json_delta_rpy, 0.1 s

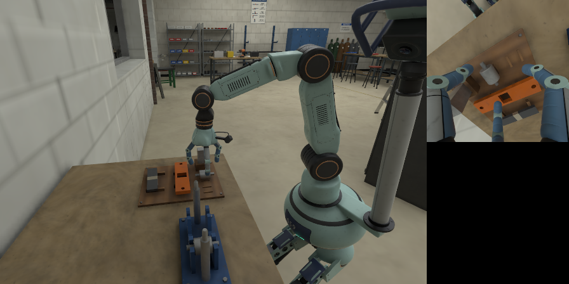R 378 -166 92, 0 0 -100, 97 26 0, 96, tips 0 -56 147, 48 28 147, -49 28 146. Base. Camera 656 515 516, -38 -83 -41, -91 42 0

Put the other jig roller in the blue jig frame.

{"arm": {"position": {"x": -0.1, "y": 0.2, "z": -4.1}}}
